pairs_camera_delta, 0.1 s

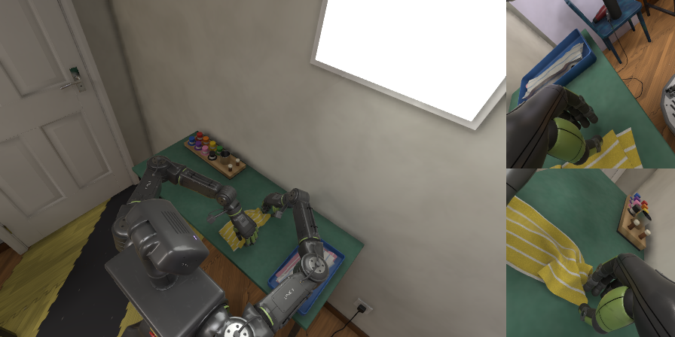R 76 202 1242, -6 69 72, -75 -51 42, 19, tips 15 33 123, 21 66 125, 4 67 125, -13 69 122, -28 71 109. L -42 298 1141, -5 68 73, -76 -50 42, 18, tips 15 -33 123, 21 -65 125, 4 -67 125, -12 -69 122, -28 -71 109. Base. Camera 1076, 5 -69 -72

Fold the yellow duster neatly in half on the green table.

R: position x=+1 y=+7 z=+8 rotation rx=+0.1 ry=+0.0 rz=+0.0 grip=+9 thumb thumb_x=-1 thumb_y=-8 thumb_z=+2 index index_x=+0 index_y=+3 index_z=+1 middle middle_x=+0 middle_y=+1 middle_z=+1 ring ring_x=+0 ring_y=+0 ring_z=+0 little little_x=+0 little_y=+0 little_z=+0 | L: position x=+0 y=+8 z=+7 rotation rx=+0.3 ry=-0.1 rz=+0.1 grip=+9 thumb thumb_x=-1 thumb_y=+7 thumb_z=+2 index index_x=+0 index_y=-3 index_z=+1 middle middle_x=+0 middle_y=-2 middle_z=+1 ring ring_x=+0 ring_y=+0 ring_z=+0 little little_x=+0 little_y=+0 little_z=+0 | base forward=+0 left=+0 turn_left=+0.0
